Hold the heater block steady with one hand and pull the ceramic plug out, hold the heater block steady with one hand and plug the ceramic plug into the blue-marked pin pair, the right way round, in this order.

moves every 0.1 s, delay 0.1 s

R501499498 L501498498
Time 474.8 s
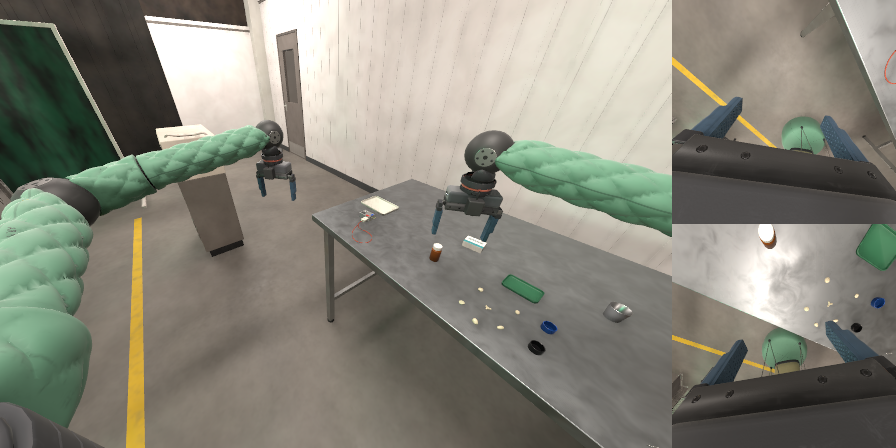C534 R582593369500600500596500472110e674555284 L449597436500600500596500472110e357559350

hold
Re498503503 Le505488504
Le505478503
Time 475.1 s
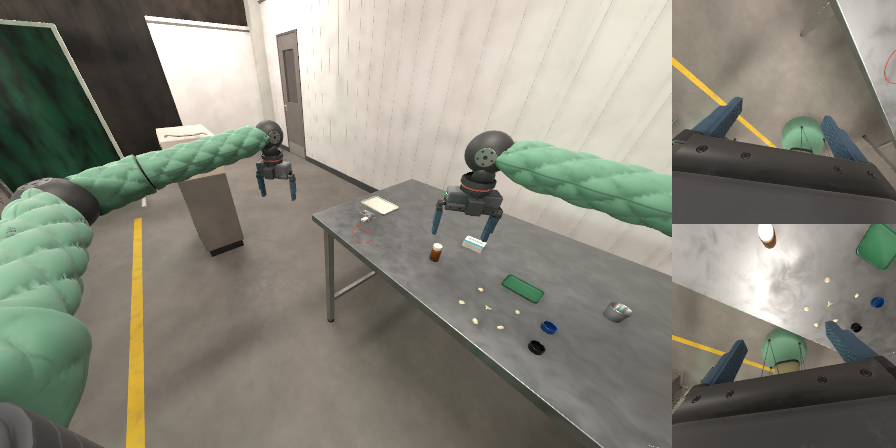C534 R582593369500600500596500472110e674555284 L449597436500600500596500472110e357559350

Le504477502
Le506479503
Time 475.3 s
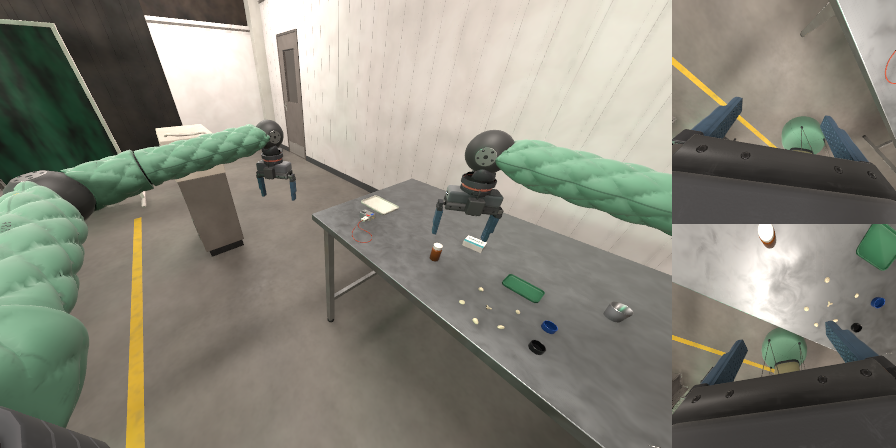C534 R582592369500600499596500472110e674555283 L449597436500600500596500472110e357554349

R500499499 Le507482504
Le508481504
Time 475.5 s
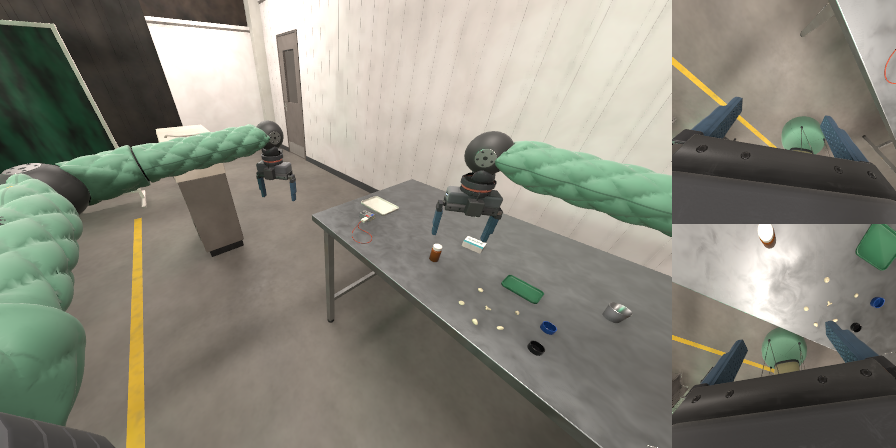C534 R582593369500600499596500472110e674555284 L449598436500600500596500472110e356550349

Le508480504
Le508479503
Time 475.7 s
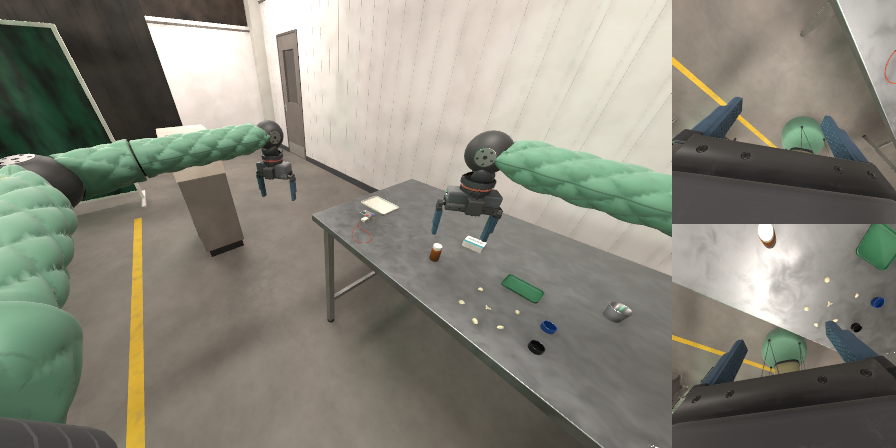C534 R582593369500600499596500472110e674555284 L449597436500600500596500472110e357545349

Le509478503
Le510480504
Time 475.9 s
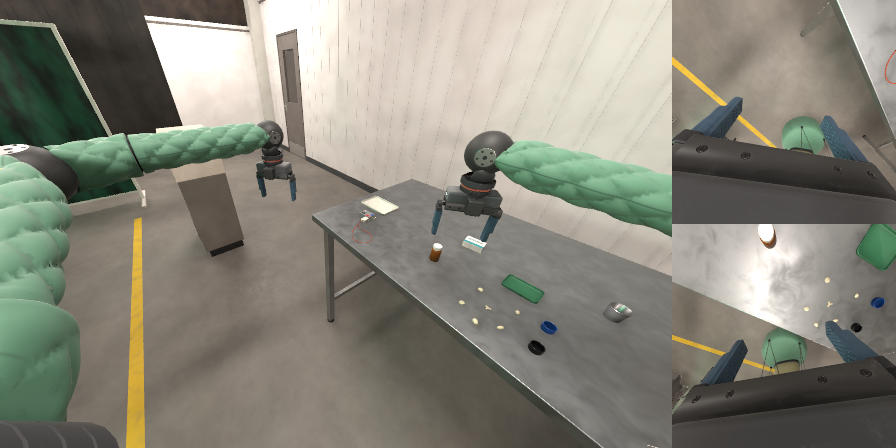C534 R582593369500600499596500472110e674555284 L449598436500600500596500472110e357541348

Le511479504
Le512477504
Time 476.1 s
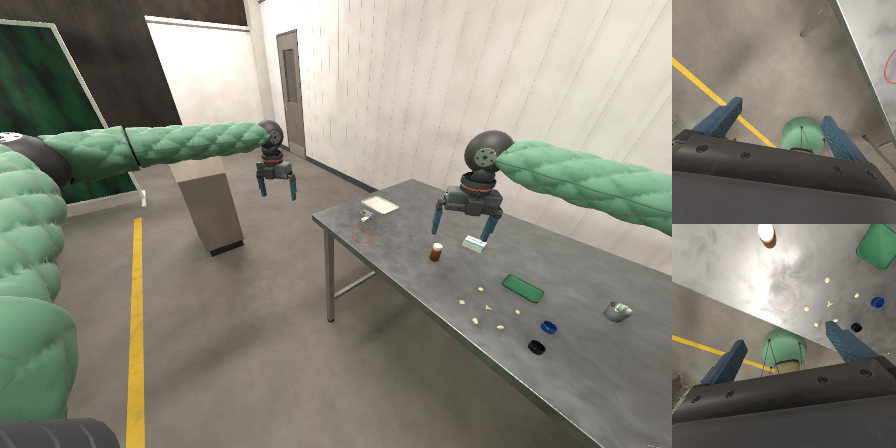C534 R582593369500600499596500472110e674555284 L449597436500600500596500472110e357536348

Le513477504
Le513478504
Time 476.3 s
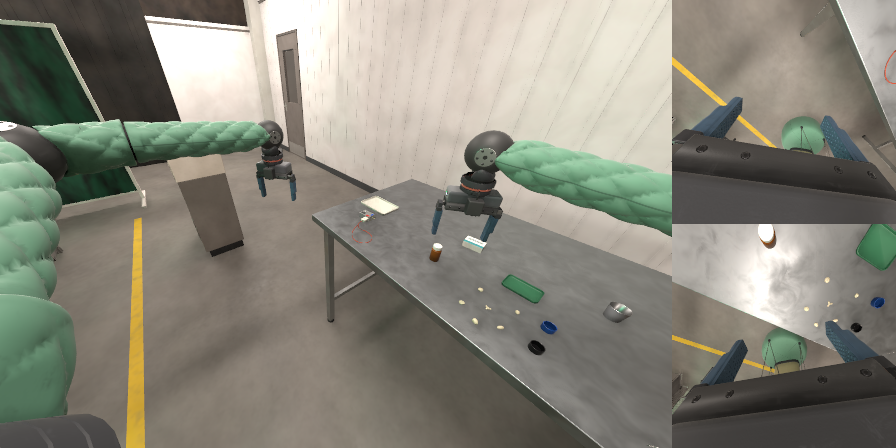C534 R582593369500600499596500472110e674555284 L449597436500600500596500472110e358531347

Le513481504
L500498499
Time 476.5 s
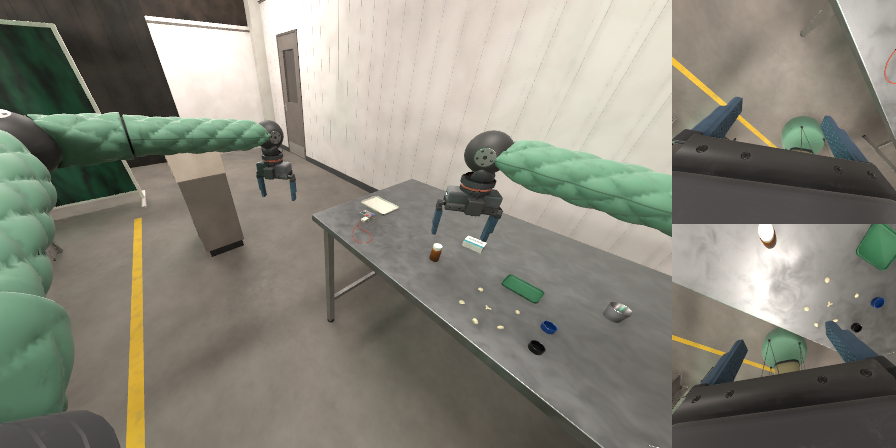C534 R582593369500600499596500472110e674555284 L449597436500600500596500472110e359526346

hold
hold
